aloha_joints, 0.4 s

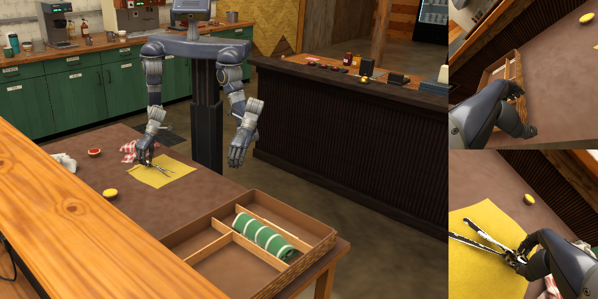R joints -37 -12 3 117 -26 -78 45, 371 -109 33, 2 0 -100, 98 -21 2, 22, tips 15 27 124, 24 65 125, 6 64 125, -10 43 56, -22 41 51. L joints 58 31 -24 105 38 -101 -26, 448 383 173, 0 0 -100, -98 18 0, 75, tips 16 -2 124, 21 -92 125, 4 -92 125, -12 -93 121, -28 -94 108. Torso joints 649. Base. Camera 1871 869 964, -84 -32 -44, -36 93 0
[1.014, 0.547, -0.423, 1.832, 0.659, -1.755, -0.450, 0.79, 0.016, -0.002, 0.124, 0.021, -0.092, 0.125, 0.004, -0.092, 0.125, -0.012, -0.093, 0.121, -0.028, -0.094, 0.108, -0.641, -0.207, 0.061, 2.044, -0.454, -1.356, 0.780, 0.23, 0.015, 0.027, 0.124, 0.024, 0.065, 0.125, 0.006, 0.064, 0.125, -0.010, 0.043, 0.056, -0.022, 0.041, 0.051, 0.649, 0.000, 0.000, 0.000]

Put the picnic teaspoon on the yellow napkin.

[1.014, 0.547, -0.423, 1.832, 0.659, -1.755, -0.450, 0.79, 0.015, -0.002, 0.125, 0.022, -0.093, 0.125, 0.004, -0.093, 0.125, -0.012, -0.093, 0.121, -0.028, -0.094, 0.108, -0.641, -0.207, 0.060, 2.044, -0.454, -1.356, 0.780, 0.27, 0.015, 0.025, 0.124, 0.024, 0.067, 0.125, 0.006, 0.067, 0.125, -0.010, 0.043, 0.056, -0.022, 0.042, 0.051, 0.649, 0.000, 0.000, 0.000]
